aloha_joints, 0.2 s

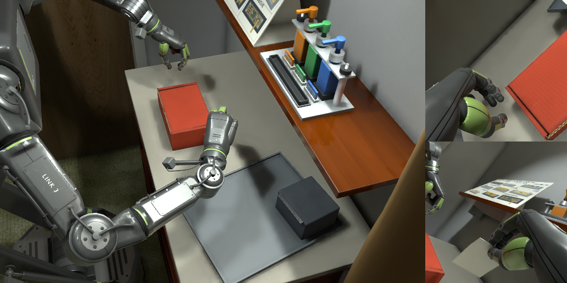R joints 33 49 -47 86 -15 37 71, 536 -142 985, 42 74 -53, 25 47 85, 0, tips 15 43 124, 23 55 125, 6 55 125, -10 42 56, -22 41 51. L joints 60 56 -71 115 46 -63 50, 489 193 939, 0 -4 -100, -97 23 -1, 18, tips 15 -30 124, 23 -64 126, 6 -63 125, -10 -41 66, -21 -39 60. Torso joints 465. Base. Camera 262 -930 1781, 21 66 -72, 96 -29 1
[1.052, 0.981, -1.242, 2.016, 0.807, -1.104, 0.877, 0.19, 0.015, -0.030, 0.124, 0.023, -0.064, 0.126, 0.006, -0.063, 0.125, -0.010, -0.041, 0.066, -0.021, -0.039, 0.060, 0.584, 0.863, -0.824, 1.508, -0.259, 0.649, 1.237, 0.00, 0.015, 0.043, 0.124, 0.023, 0.055, 0.125, 0.006, 0.055, 0.125, -0.010, 0.042, 0.056, -0.022, 0.041, 0.051, 0.465, 0.000, 0.000, 0.000]

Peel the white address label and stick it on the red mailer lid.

[1.050, 0.981, -1.242, 2.015, 0.806, -1.101, 0.877, 0.19, 0.015, -0.030, 0.124, 0.023, -0.064, 0.126, 0.006, -0.063, 0.125, -0.010, -0.041, 0.065, -0.021, -0.039, 0.059, 0.689, 0.806, -0.938, 1.492, -0.322, 0.712, 1.312, 0.00, 0.016, 0.052, 0.120, 0.022, 0.050, 0.123, 0.005, 0.050, 0.123, -0.010, 0.042, 0.056, -0.021, 0.041, 0.051, 0.465, 0.000, 0.000, 0.000]
